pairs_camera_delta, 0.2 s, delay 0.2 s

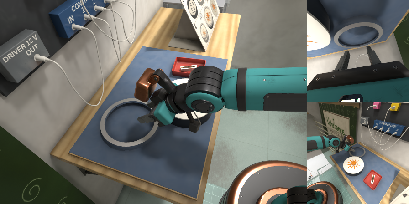R -20 30 604, -60 25 76, -42 71 -57, 51. Camera 580, -7 -65 -75

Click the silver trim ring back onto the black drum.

position x=-82 y=+54 z=-28 rotation rx=-0.7 ry=-5.4 rz=-6.0 grip=+3
